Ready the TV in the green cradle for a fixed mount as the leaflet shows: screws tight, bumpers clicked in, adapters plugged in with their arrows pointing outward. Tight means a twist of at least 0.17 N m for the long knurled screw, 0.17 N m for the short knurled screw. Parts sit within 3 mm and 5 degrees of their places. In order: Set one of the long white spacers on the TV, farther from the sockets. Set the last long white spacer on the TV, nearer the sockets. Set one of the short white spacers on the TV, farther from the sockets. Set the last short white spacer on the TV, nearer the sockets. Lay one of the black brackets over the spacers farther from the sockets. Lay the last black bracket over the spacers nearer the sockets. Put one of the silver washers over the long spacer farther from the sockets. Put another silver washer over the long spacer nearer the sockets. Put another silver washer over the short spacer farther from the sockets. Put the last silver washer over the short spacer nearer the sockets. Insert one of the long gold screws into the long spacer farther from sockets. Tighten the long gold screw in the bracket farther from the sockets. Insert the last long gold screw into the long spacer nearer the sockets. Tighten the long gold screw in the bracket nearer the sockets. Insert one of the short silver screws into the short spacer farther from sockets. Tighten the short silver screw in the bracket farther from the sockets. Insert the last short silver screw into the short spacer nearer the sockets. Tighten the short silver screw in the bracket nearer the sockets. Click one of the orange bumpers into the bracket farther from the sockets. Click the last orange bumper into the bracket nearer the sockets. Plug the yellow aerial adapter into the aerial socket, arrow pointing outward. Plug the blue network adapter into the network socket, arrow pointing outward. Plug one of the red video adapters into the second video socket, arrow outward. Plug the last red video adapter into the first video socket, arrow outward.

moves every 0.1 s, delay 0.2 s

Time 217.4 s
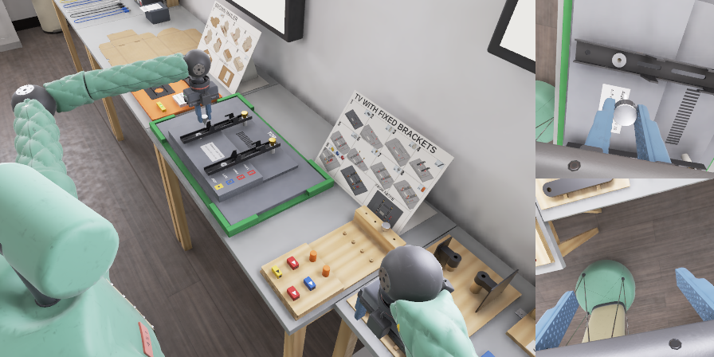C544 R554682334500600500554500416110e566657212 L444714552501600500583500555023e327669508

L494506502
hold
hold
hold
hold
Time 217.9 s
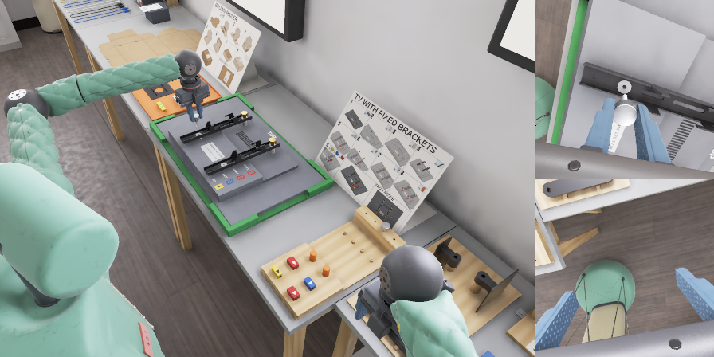C544 R554682334500600500554500416110e566657212 L437717556501600500578500563023e322672505

hold
L501498498
hold
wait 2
L500506498
L499514498500500501500
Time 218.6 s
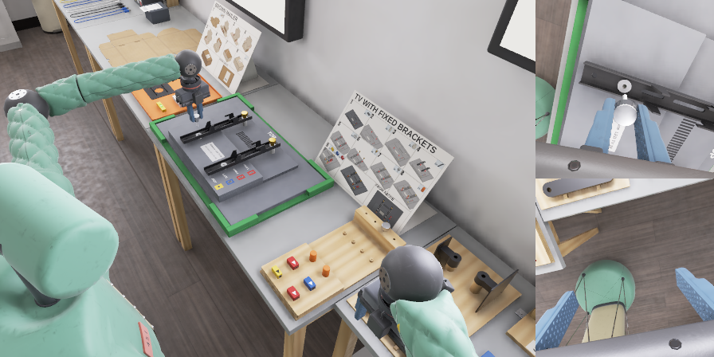C544 R554682334500600500554500416110e566657212 L438717556501600500578500563023e322672505

L499517499
L500515499
L500511498
L500506498
L500505499
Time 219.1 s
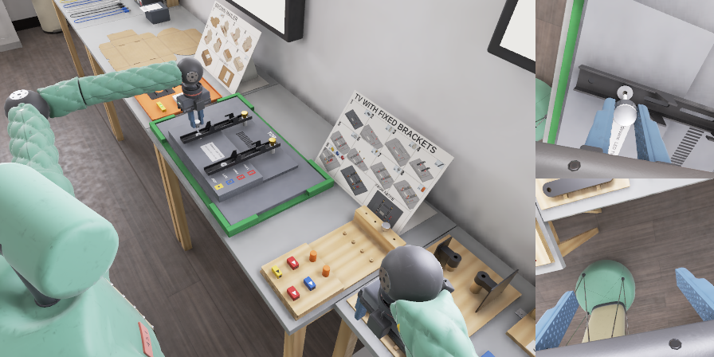C544 R554682334500600500554500416110e566657212 L437724556500600500578501563023e322672505

L499504499
L499502499
hold
hold
hold
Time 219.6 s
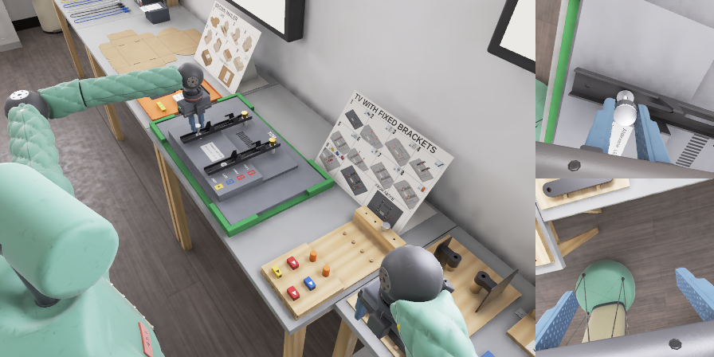C544 R554682334500600500554500416110e566657212 L437728556500600500578500563023e322672505

L500502499
L500506499
L500506499
L499504499
hold
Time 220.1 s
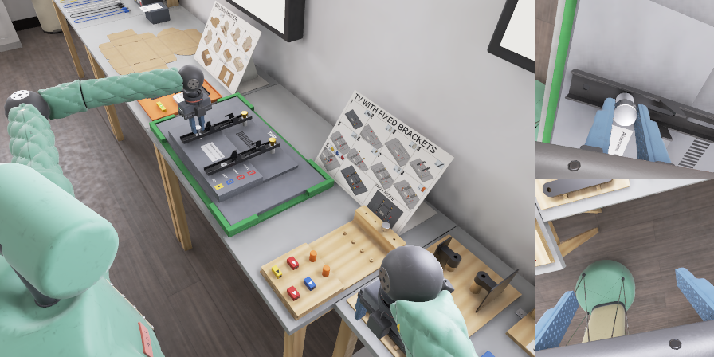C544 R554682334500600500554500416110e566657212 L438731556500600500578500563023e322673505

hold
hold
L500499499500522500500
L500499499500544500500
L500498499500552499500
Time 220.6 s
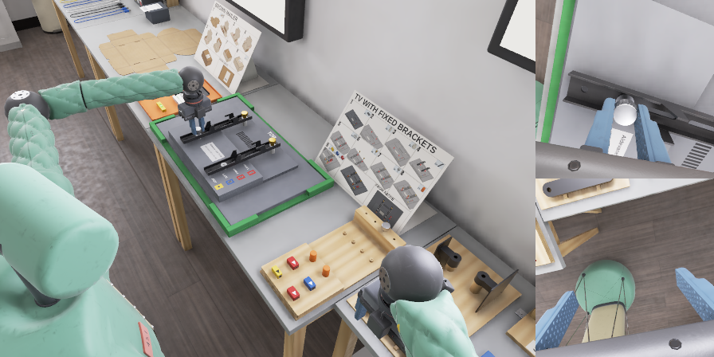C544 R554682334500600500554500416110e566657212 L437731556500600500581500559023e322673505

L500498499500553500500
L500498499500552500500
L500498499500553499500
L500498499500553500500
L501498499500554500500
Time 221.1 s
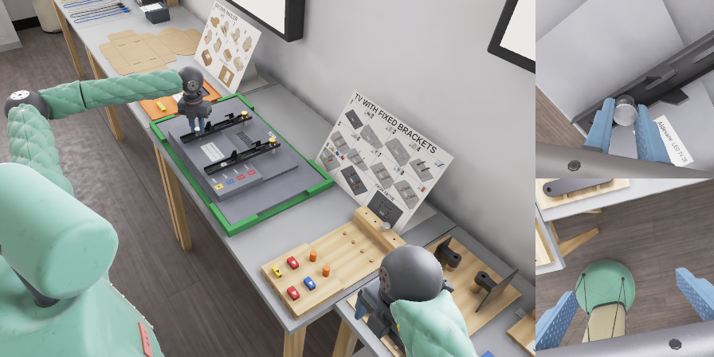C544 R554682334500600500554500416110e567657212 L437732556500600500591500458023e322673505

L501498499500553499500
L501498499500553499500
L501498499500552499500
L501498499500554499500
L501498498500554499500
